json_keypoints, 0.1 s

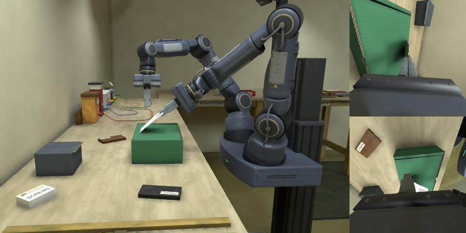R 513 -3 172, 0 25 -97, -100 3 0, 0. L 453 103 159, 82 -3 -57, 57 -2 82, 0. Base. Camera 499 1118 351, -9 -98 -20, -100 9 1
{"right": {"points": [512.9, -32.5, 288.8, 523.3, -3.3, 172.4, 503.3, -2.7, 172.5]}, "left": {"points": [354.8, 106.6, 227.5, 458.9, 103.2, 167.0, 447.4, 103.5, 150.5]}, "base": [0.0, 0.0, 0.000]}

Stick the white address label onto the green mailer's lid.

{"right": {"points": [513.6, 17.3, 276.9, 524.2, 46.7, 160.5, 504.0, 47.3, 160.6]}, "left": {"points": [344.9, 107.8, 207.3, 449.0, 104.2, 146.9, 437.4, 104.5, 130.3]}, "base": [0.2, 0.0, 0.000]}
